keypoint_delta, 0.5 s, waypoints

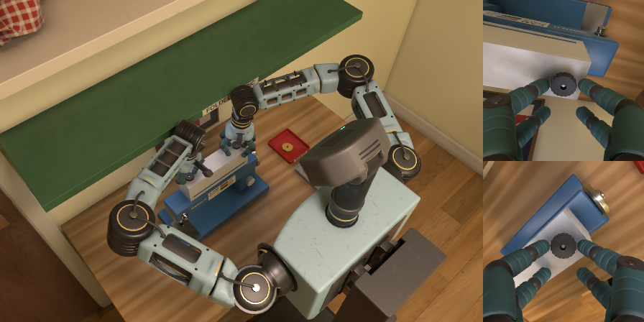R -14 1078 819, -10 99 3, 99 11 -2, 30, tips 19 -23 131, 19 23 131, -19 24 131, -19 -23 131. L -168 1075 729, -16 97 17, -64 2 -77, 31, tips 19 24 132, 19 -23 132, -19 -23 131, -19 23 131. Base. Camera 1349, 0 81 58, 100 0 0

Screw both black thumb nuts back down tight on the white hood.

R498501501518501508471498494t500514496i500478493m500477493r500522493 L502500502510499524500502483t500491498i500514496m500513497r500487497 B500501501
